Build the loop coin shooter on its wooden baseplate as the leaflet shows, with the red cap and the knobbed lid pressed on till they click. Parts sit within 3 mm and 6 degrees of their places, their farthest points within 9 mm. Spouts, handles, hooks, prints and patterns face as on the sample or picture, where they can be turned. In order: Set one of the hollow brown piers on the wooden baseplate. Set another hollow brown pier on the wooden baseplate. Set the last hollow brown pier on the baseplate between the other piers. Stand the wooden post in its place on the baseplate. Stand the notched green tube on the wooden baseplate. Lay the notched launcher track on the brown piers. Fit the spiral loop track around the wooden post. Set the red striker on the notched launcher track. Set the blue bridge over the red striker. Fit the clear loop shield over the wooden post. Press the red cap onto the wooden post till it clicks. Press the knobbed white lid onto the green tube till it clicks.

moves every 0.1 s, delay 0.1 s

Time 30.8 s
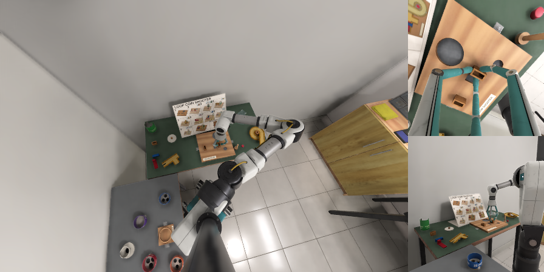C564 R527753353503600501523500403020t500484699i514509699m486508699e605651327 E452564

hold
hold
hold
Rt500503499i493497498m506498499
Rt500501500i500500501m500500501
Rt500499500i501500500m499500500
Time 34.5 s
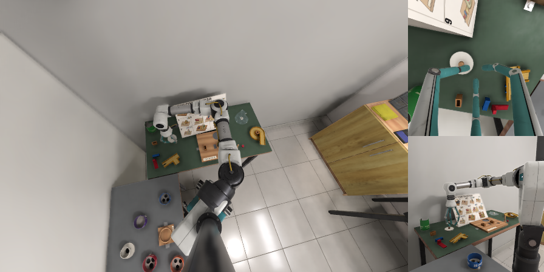C564 R428747357502600500493500400035t500476700i521512699m479512699e515663367 E452564

R438500501501505501500
R442499501501505501500
R451500501501504501500
R464502500501503501500
R477502500501502501500
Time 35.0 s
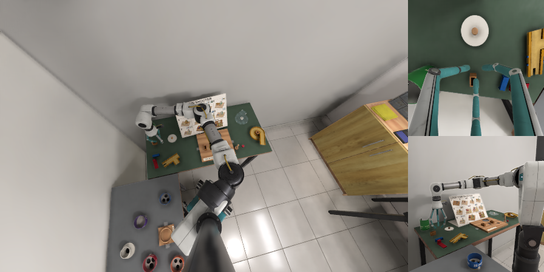C564 R405748358501600500486500401035t500476700i521512699m479512699e493665362 E452564

hold
hold
hold
hold
hold
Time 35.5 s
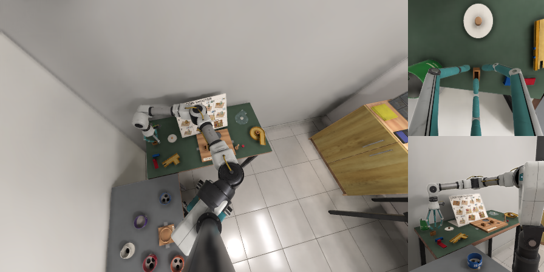C564 R403748358501600500485500401035t500476700i521512699m479512699e491665361 E452564

hold
R501499498
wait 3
Rt500510500i490495500m488507500
Rm484509502
Rt500511500i490495500m484509502
Rm485509500
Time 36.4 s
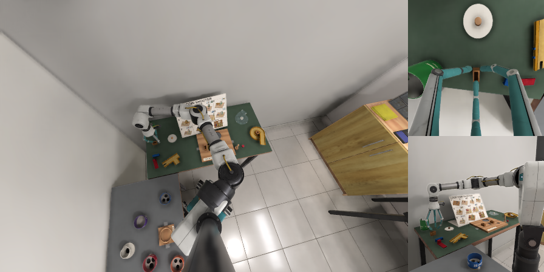C564 R403749358501600500485500401033t500485700i512507699m466519701e491665361 E452564

Rm488507499
Rm491505499
hold
hold
hold
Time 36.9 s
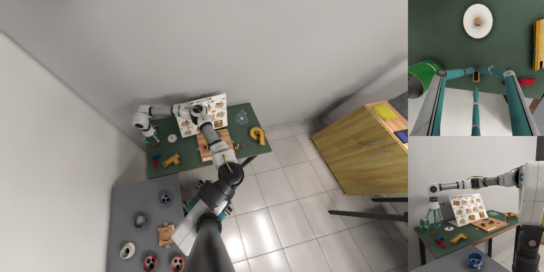C564 R403749358501600500485500401039t500489700i509506699m452527700e491665361 E452564

R500504498
R500509498500501501500
R500514498
R501516499
R501514499e499505499
R500511498
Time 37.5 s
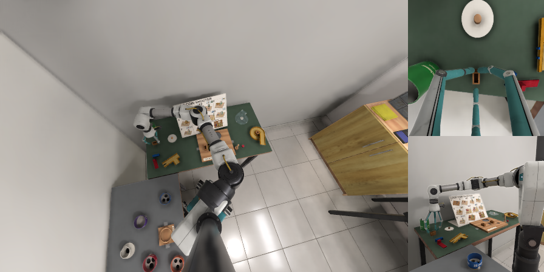C564 R403754358500600500484500401039t500489700i509506699m452527700e491668361 E452564

hold
R500502498
hold
hold
hold
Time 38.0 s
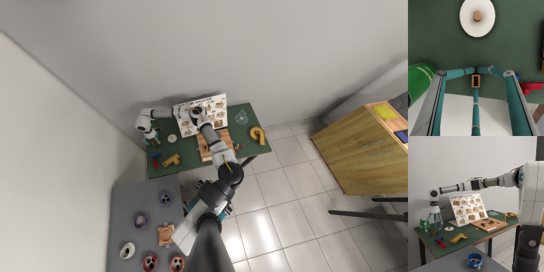C564 R402756358500600500484500401039t500489700i509506699m452527700e491668361 E452564

Rm507496500
hold
Rm507496500
Rm507496500
Rm507496499
hold
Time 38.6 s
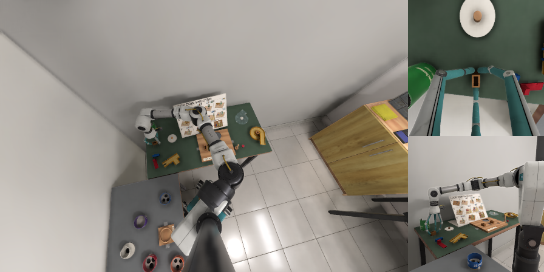C564 R403756358500600500484500401031t500489700i509506699m462522700e491668361 E452564

Rm505497499
Rm507497499
Rt500501499i499500500
hold
hold
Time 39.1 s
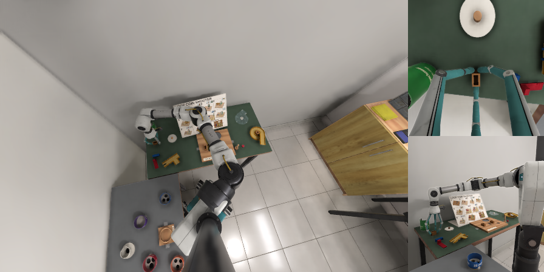C564 R403756358500600500484500401030t500489699i510505700m464522699e491668361 E452564

Ri497501500m505496499
Rm505495500
R500498499
R501493499
R504487499500499500500
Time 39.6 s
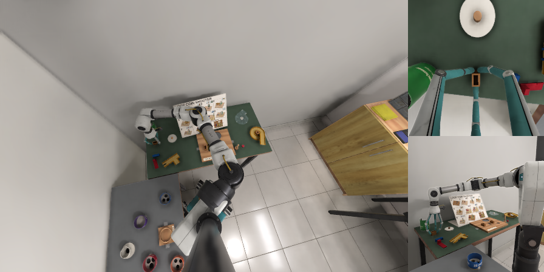C564 R403756358500600500484500401030t500489699i510505700m463520700e491668361 E452564

R516481498500494500500
R531480497500489500500
R548483497500484500500
R559487497500480500500
R564490497500478499500
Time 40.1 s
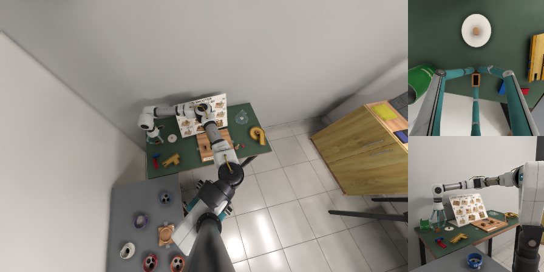C564 R414749358499600500498500400030t500489699i510505700m463520700e506664366 E452564

R566491496500477499500
R566491495500477499500
R567491495500476499500
R567491496500476499500
R566491496499477499500
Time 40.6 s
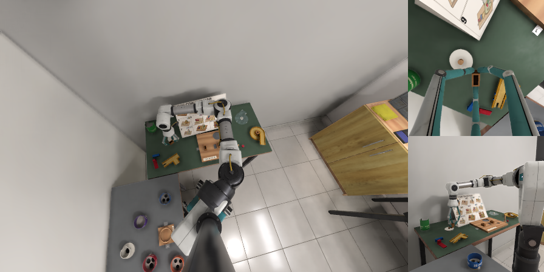C564 R443746357499600501533501405030t500489699i510505700m463520700e533661368 E452564

R566491496499477499500
R566491495500477499500e567489486
R566491495500477500500
R566491495500477500500
R566492496500477499500
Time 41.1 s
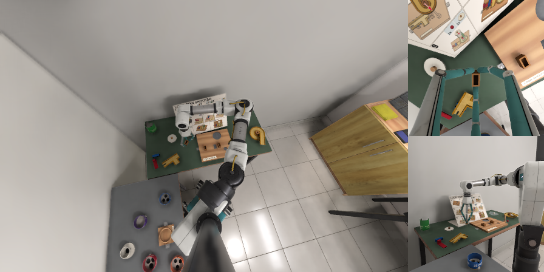C564 R471742355499600501563501423030t500489699i510505700m463520700e563657361 E452564

R565493496500477499500
R563494496500477499500
R561496496500478499500
R559499496500479499500
R555503497500481499500
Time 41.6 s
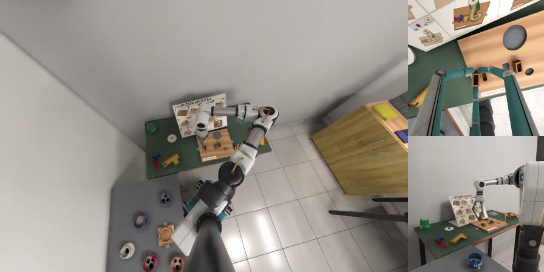C564 R499740354499600501586501448030t500489699i510505700m463520700e589655345 E452564

R550509497500483499500
R542514497500485499500
R530519497500489499500
R517520498
R507514499500497500500
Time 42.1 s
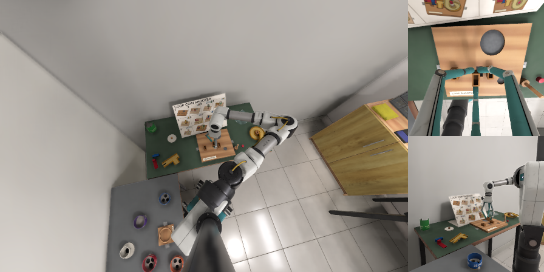C564 R518747354500600501595500470030t500489699i510505700m463520700e601652332 E452564

hold
hold
hold
hold
hold
hold
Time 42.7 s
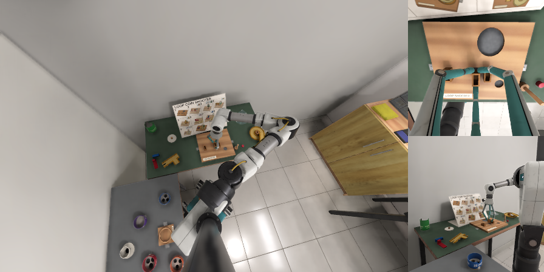C564 R518749354500600500596500471030t500489699i510505700m463520700e601652332 E452564

R499499499
hold
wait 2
R500502498500500499500
R499505498501500498500
R499507498
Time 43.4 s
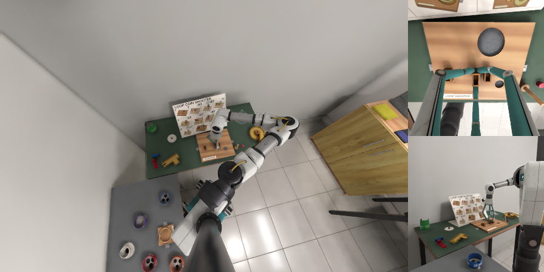C564 R518750354501600501596499471030t500489699i510505700m463520700e601652333 E452564

R499507498501500498500
R500507498500500499500
R500507499
R500507499
R500507499
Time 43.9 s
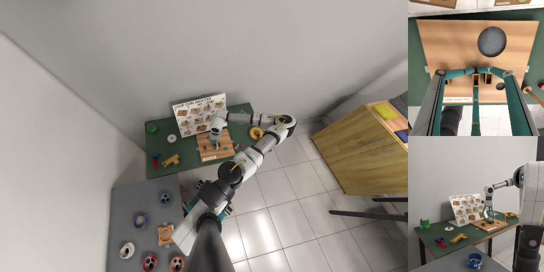C564 R518753354502600501596498471030t500489699i510505700m464521700e599653335 E452564

hold
hold
R499501498
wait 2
R500498499
R500497499500500498500
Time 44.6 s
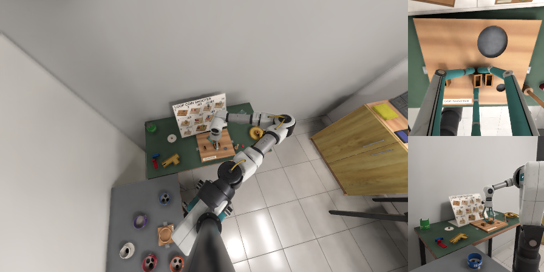C564 R518754354502600501596498471030t500490699i510506700m464521700e599653335 E452564

R498496498501500493500
R495497498503500488500
R493498497504500485500
R493500497504500485500
R495502498503500489500
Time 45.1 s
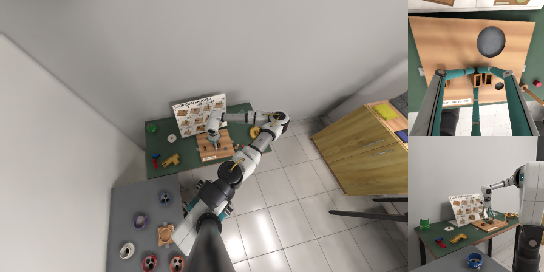C564 R518754353516599504595486471030t500489699i510506700m464521700e589655345 E452564

R497503498
hold
hold
hold
R500501499t500495500i503502500m493504500
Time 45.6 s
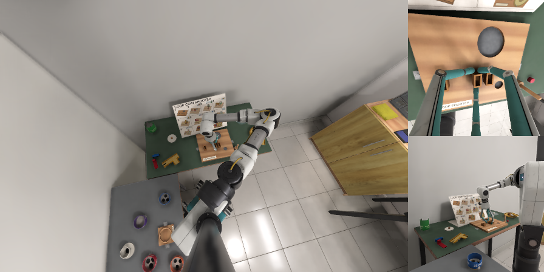C564 R518755354523597505593480470030t500489699i510506700m464521700e585657348 E452564

Rt500495501
Rt500494501i503502500m493504500
R500500498t500492502m493504500
Ri499500500m496502500
Ri499499500m499500500
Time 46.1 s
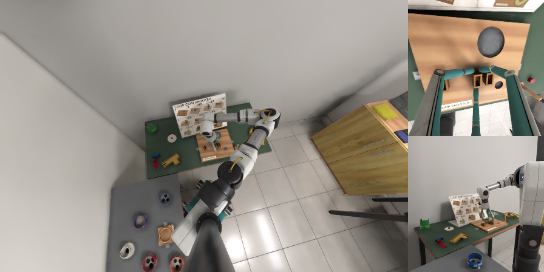C564 R518755354523597506593480470041t500488698i513508700m454527700e585657348 E452564

Rt500493502m502499500
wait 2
R500492499t500491503
R501484499t500488504
R505473498500502500500t500489504
R511467496500503501500t500502500
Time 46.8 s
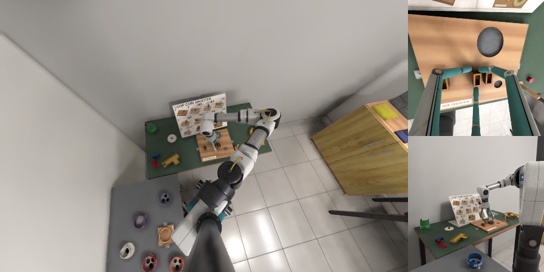C564 R518750353523597505593480470047t500476702i512507700m455526700e587656347 E452564

R524467494501506504500t500508498i501501500e538491465
R538471493501510506500e552493446
R552477490501513508500t500504498
R559482488500515509500t500502499
R562485488500516510500
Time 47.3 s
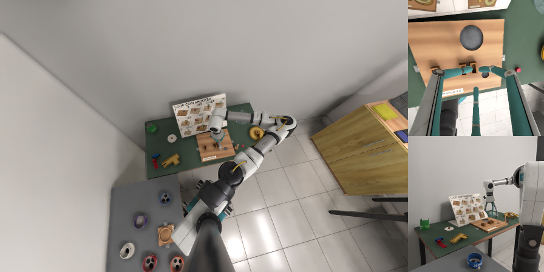C564 R534739351515599503589488456042t500484700i513508700m455526700e608652323 E452564

R563486488500517510500e543494400
R560487489500516509500m500500499e531498406
R554489489499514508500e521501417
R542493492499511506500e511502439
R529497495499508504500
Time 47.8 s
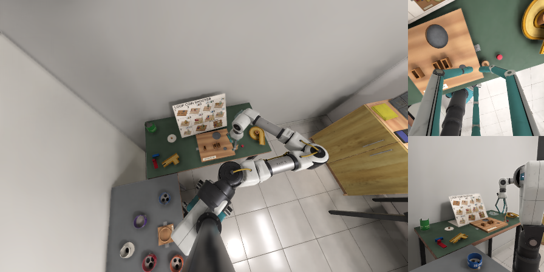C564 R556735347502600501579499438042t500485700i513508700m456526699e621651285 E452564

R515499497
hold
hold
R499499500
hold
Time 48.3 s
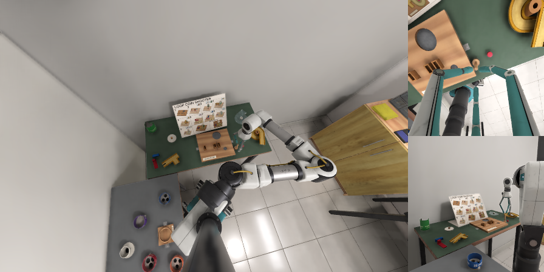C564 R562735346500600500575500434042t500485700i513508700m456526699e621651280 E452564

hold
hold
R498499500
hold
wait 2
R499499500t500495500i504502499m512493500
